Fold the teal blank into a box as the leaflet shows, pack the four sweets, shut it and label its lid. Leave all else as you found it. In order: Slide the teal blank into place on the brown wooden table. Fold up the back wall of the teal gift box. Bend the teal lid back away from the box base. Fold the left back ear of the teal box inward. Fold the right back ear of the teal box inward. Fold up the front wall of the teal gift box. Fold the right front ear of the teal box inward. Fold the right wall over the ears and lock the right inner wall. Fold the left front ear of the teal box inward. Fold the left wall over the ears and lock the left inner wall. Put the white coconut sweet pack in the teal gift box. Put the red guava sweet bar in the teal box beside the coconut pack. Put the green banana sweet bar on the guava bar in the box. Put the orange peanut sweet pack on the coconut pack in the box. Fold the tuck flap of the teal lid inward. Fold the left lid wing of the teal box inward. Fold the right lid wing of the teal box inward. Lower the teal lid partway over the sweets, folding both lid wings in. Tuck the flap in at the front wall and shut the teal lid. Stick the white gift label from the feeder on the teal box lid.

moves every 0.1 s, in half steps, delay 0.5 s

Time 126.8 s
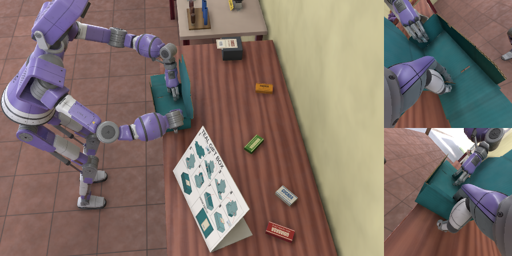C552 R473893566513599507486495599040t523516622i516568626m504574627r486572620e404839519 L462895630499597525484475596026t512457623i522445624m502386622r487393621e396841671

Rm500495500r500495500
Rt498505501i501498500m500495500r500495500
Rt499504501i500499500m500500499r500494500
Rt500504501m500501500r500495500
Rt500505500r500500499
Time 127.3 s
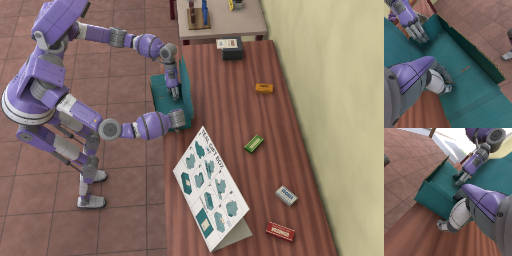C552 R473893566513599507485495599038t519516623i519568626m504571625r488573622e404839519 L462895630499597525484475596026t512457623i522445624m502386622r487393621e396841671

Rt500506500r500500499
Rt500506500
Rt500505500
Rt500505500
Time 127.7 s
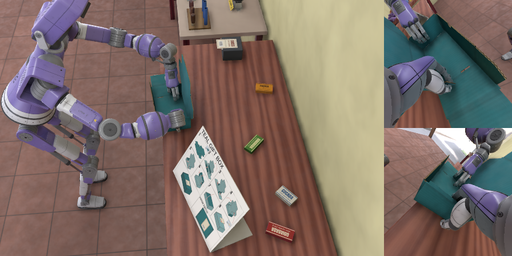C552 R473893566513599507485495599031t515522625i521568626m504569625r488568622e404839519 L462895630499597525484475596026t512457623i522445624m502386622r487393621e396841671

Rt500505500
Rt500505500
Rt500505500
Rt500505500
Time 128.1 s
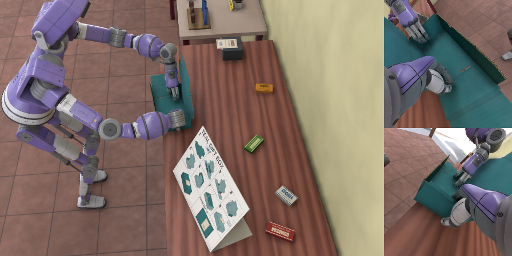C552 R473893566513599507485495599026t515528625i521568626m504569626r487569622e404839519 L462895630499597525484475596026t512457623i522445624m502386622r487393621e396841671

Rt500505500
Rt500505500
Rt499505500
Rt500507497i500493498m500497499
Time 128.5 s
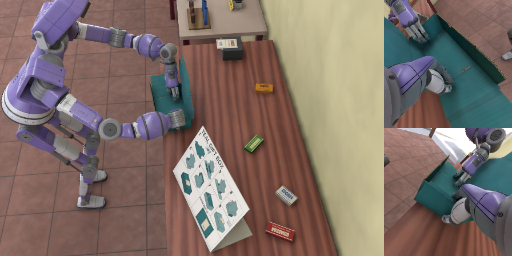C552 R473893566513599507485495599020t515534625i521568626m504570626r487569622e404839519 L462895630499597525484475596026t512457623i522445624m502386622r487393621e396841671

Rt502517492i500487497m500493498r500497499
R502502500t504527484i499481493m500490496r500495499
Rt504528484i499481494m500491497
Ri499482493r500496499
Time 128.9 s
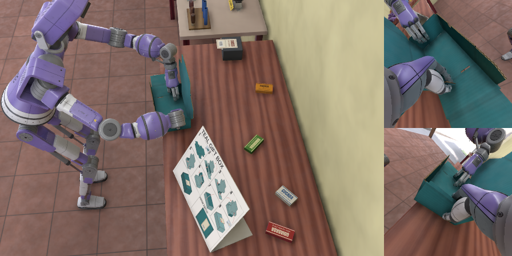C552 R473893566513599507485495599013t516541625i521568626m504570626r487569622e404839519 L462895630499597525484475596026t512457623i522445624m502386622r487393621e396841671

hold
Rr501496499
R504500504502500500500
R503500506504498500500
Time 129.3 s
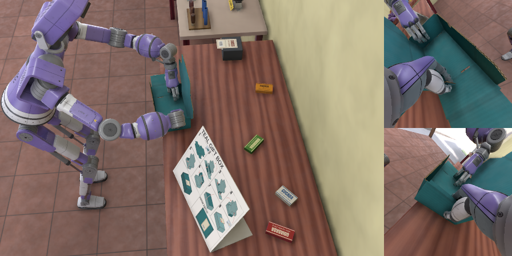C552 R473893566513599507486495599004t515546622i521564625m504566624r487567621e404839519 L462895630499597525484475596026t512457623i522445624m502386622r487393621e396841671

R503500506506498501500
R503500508
R503500510506500501500
R503500512506500501500
R503500512506500501500
R503500512506498501500
